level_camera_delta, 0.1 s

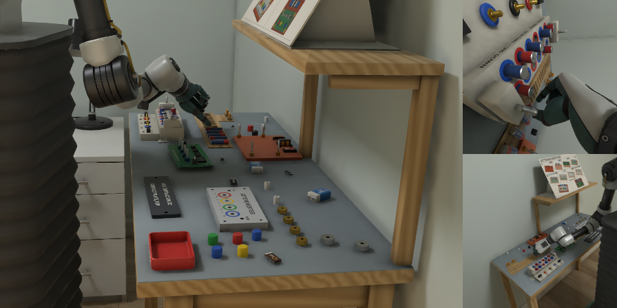R -55 435 1650, 69 72 9, -17 4 98, 6, tips 15 31 125, 15 61 125, 7 44 74, -10 40 66, -22 39 59. Base. Camera 474, 1 31 95, 100 -4 0

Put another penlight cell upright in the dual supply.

R501508501t500500500i500500500m500500500r500500500l501500500 B500500500
